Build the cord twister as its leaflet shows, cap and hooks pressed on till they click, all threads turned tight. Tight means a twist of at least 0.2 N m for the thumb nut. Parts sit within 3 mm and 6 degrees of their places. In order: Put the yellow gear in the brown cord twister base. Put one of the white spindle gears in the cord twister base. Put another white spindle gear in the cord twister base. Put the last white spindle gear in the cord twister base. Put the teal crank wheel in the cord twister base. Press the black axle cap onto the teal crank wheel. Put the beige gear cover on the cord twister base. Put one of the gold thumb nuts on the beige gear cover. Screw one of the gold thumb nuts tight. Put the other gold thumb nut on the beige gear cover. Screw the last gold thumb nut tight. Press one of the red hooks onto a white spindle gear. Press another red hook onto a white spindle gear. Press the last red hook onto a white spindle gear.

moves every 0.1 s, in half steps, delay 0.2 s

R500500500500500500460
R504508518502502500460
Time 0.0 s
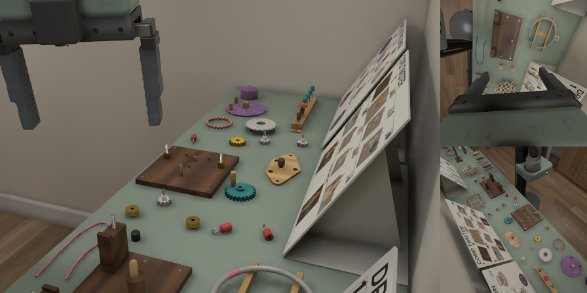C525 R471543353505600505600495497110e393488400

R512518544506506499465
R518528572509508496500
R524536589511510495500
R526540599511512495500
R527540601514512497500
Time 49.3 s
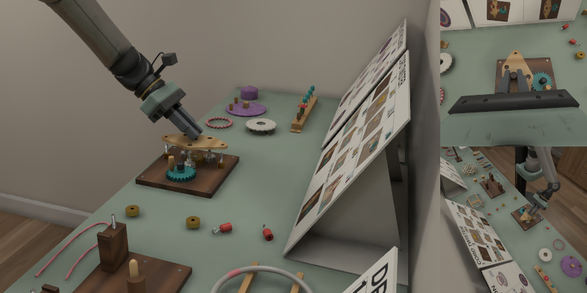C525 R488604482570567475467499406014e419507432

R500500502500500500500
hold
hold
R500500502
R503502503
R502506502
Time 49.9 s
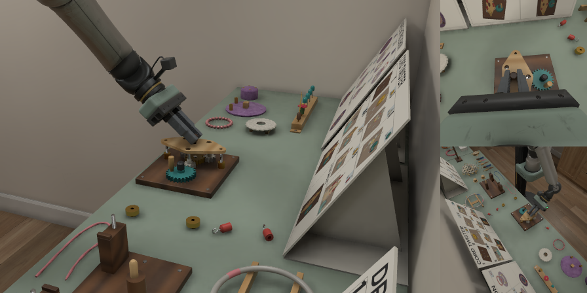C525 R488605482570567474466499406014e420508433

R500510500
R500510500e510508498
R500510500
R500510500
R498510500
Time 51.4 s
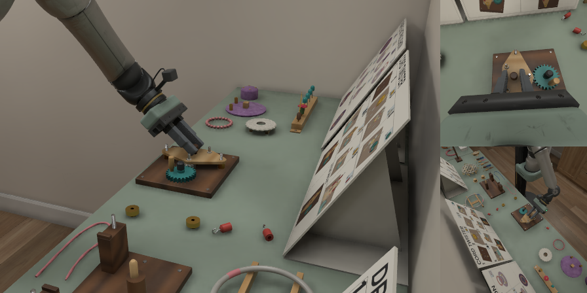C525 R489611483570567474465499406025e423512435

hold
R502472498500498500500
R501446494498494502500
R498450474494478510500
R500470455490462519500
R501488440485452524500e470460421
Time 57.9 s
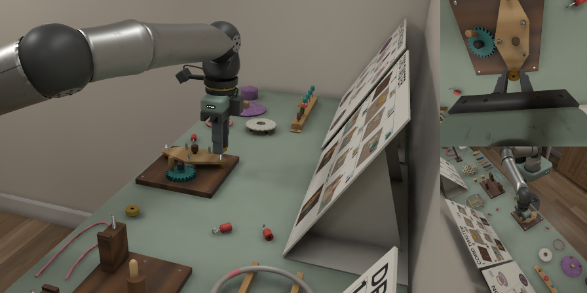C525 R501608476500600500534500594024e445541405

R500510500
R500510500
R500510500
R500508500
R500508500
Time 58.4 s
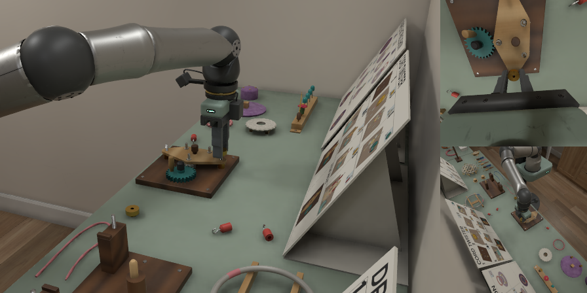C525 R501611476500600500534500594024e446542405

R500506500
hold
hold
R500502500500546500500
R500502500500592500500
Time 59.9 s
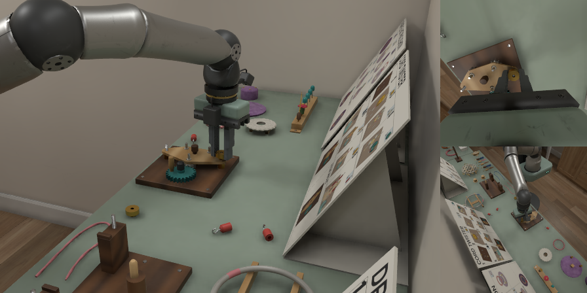C525 R502612476501600501570500428023e441532411

R496502501500612502500
R494502501500610502500
R494502501500610502500
R494502501500610502500
R494502501500610502500
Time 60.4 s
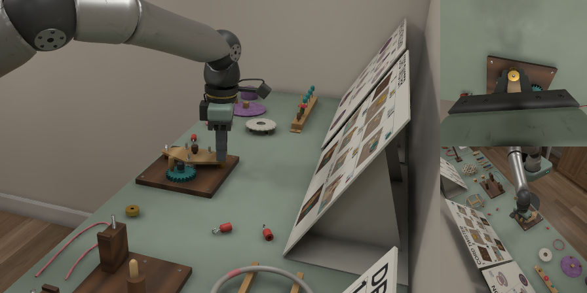C525 R502612475501600500471501404023e438526417

R494502501500612502500e494492512
R496502501500612502500e498498502
R496502501500610502500e502502500
R496502501500610502500
R496502501500602502500
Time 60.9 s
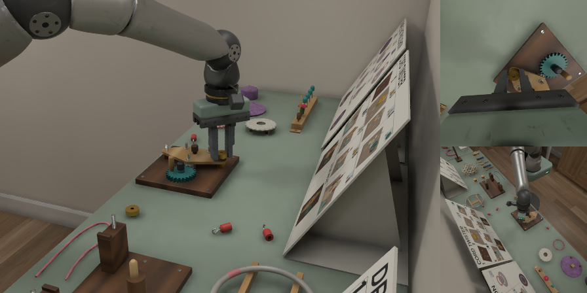C525 R502612475501600500403501478023e436524419

R496502501500564502500
hold
hold
hold
R500500500500500500500
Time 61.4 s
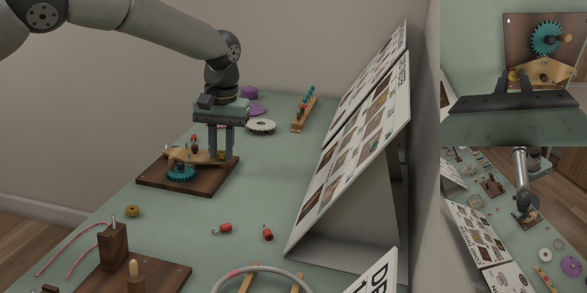C525 R502612475501600500404501527023e435522422

hold
hold
hold
R500500500500500500510
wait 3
R500500500500482500500
R498500500500438502500
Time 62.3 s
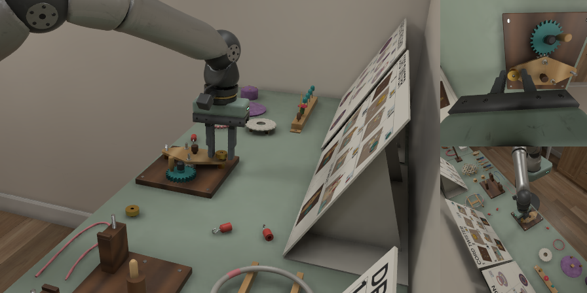C525 R502612475501600500404501527033e435522422

R496502501500404502500
R498502502500390500500
R498500500500388498500
R500500500500390498500
R500500500500390500500
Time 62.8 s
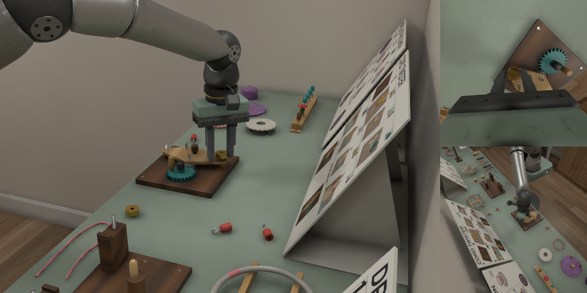C525 R501612476500600500416500446033e437526417

R500500500500390500500
R502500500500390500500
R500500500500388500500
R500502500500388500500e514526478
R498500500500390500500
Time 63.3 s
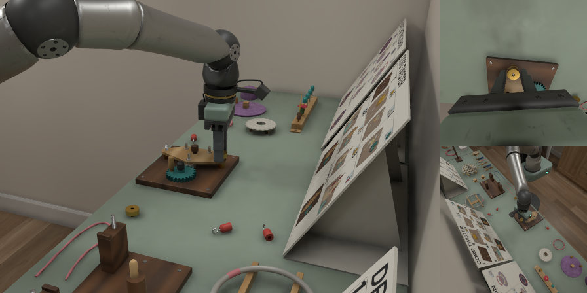C525 R501612476500600500505500400033e441531412

R500500500500390500500
R500500500500390500500
R502500500500390500500
R500500500500390500500
R500500500500390500500
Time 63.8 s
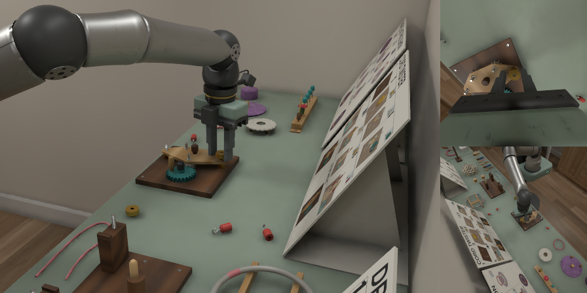C525 R501612475500600500589500455033e443537408

R500502500500388500500
R500500500500388500500
R500500500500390500500e510526490
R500500500500390500500
R500502500500390500500
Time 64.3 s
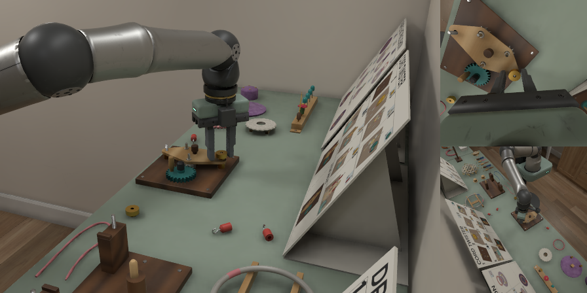C525 R501612476500600500583500556033e446543405

R500500500500390500500
R500500500498388500500
R500500500498390500500
R500500502500390500500
R500502500500406500500
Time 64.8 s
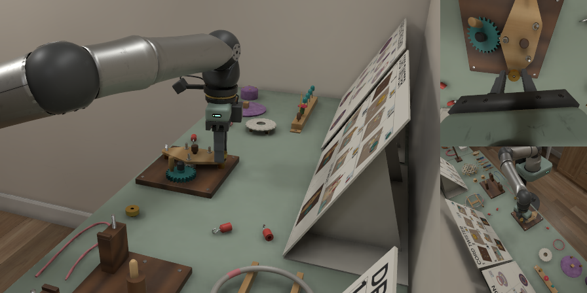C525 R501612476500600500492500600033e447548403

R500500500500450500500
R498500500500486500500
hold
R500500500
R502500500500500500482
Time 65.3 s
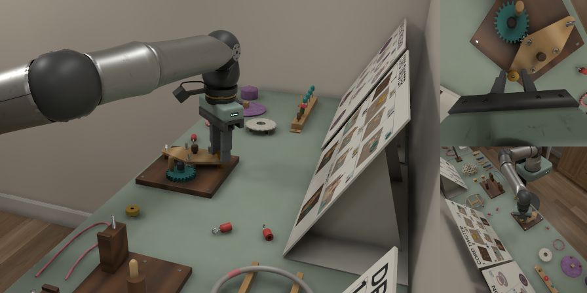C525 R501612476500600500451500587033e448549402

R500500500
hold
hold
R498500502500518500500e502506500
R498500502500562500500
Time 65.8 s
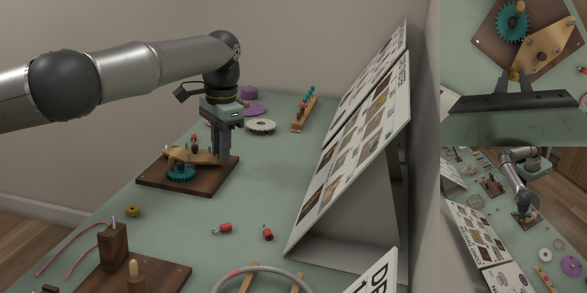C525 R501612475500600500451500587023e448549402

R498500502500596500500
R498500502500608500500
R498500500500612500500
R498500500500612500500
R498500500500612500500
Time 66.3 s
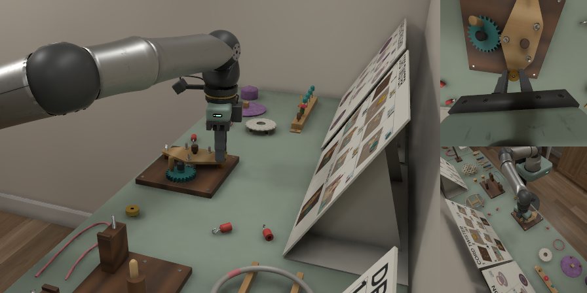C525 R501612476500600500532500595023e447546404

R498500500502610500500
R498500498502612500500e497486503
R498500498500612500500
R498500498500610500500
R496500499500610500500
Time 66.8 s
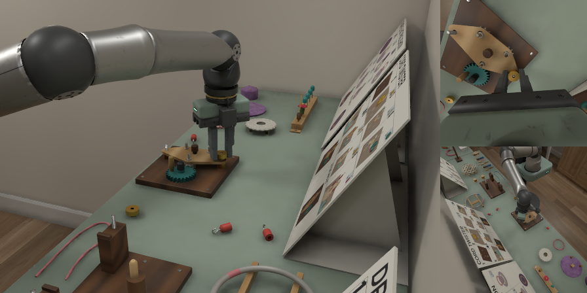C525 R502612476500600500598500519023e445541406

R496500499500612500500
R496500499500612502500
R496500499500612502500
R494500499500610502500
R494500499500610502500
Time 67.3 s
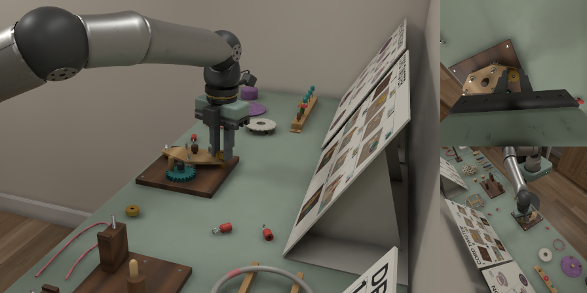C525 R502612476501600500564500423023e443535409

R494500499500612502500
R494500499500612502500e491482514
R494500499500610502500
R494500501500610502500
R492500502500612502500
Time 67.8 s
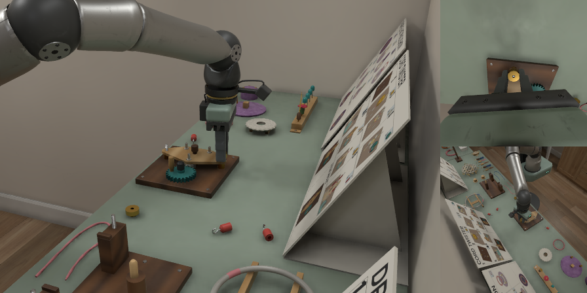C525 R502612475501600500465500406023e440529414

R494500501500610502500
R495500503500610502500
R495500503500612502500
R495500503500610500500
R495500503500592500500e491490514
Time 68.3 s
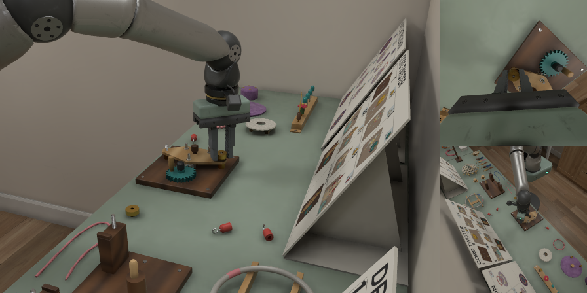C525 R502612475500600500401500486023e436524420

R497500503502550502500
hold
R497500503500502500500
hold
hold
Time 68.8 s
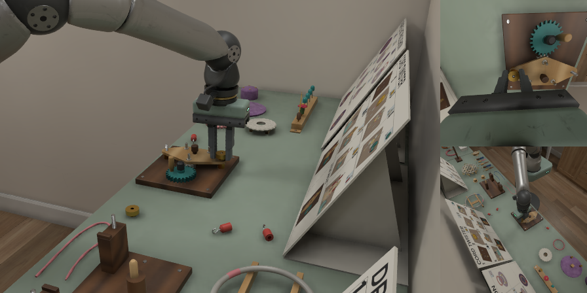C525 R502612475500600500404501529023e435523422

R500500500500500500500
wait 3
R500500500500498500510
hold
R500500500500500500500
hold
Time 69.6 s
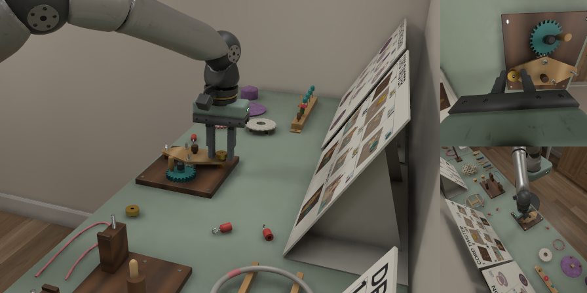C525 R501612475500600500404500529033e435523422

R500500500500488500500
R498500502500448500500
R497500503500408500500
R498500500500392500500
R500500500500390500500
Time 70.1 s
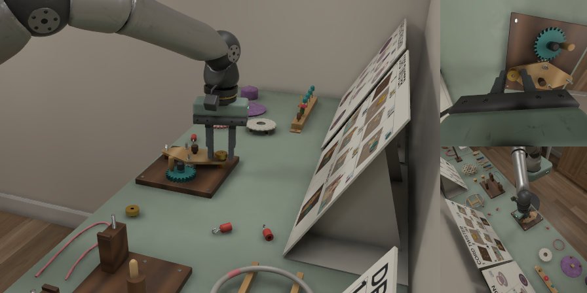C525 R501612476500600500400500492033e436524420

R500502500500390500500
R500500500500388500500
R500500500500388500500
R500500500500390500500
R500500500500390500500e514524478
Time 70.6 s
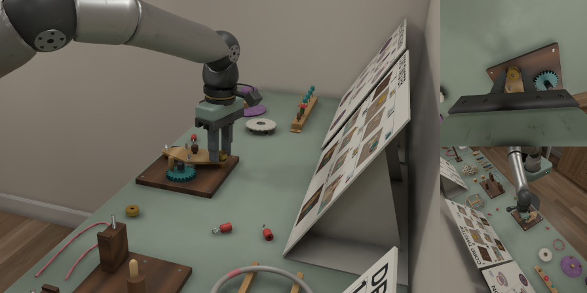C525 R501612476500600500459500409033e439529414

R500500500500390500500
R500500500500390500500
R500500500500388500500
R500502500500390500500
R502500500500390500500
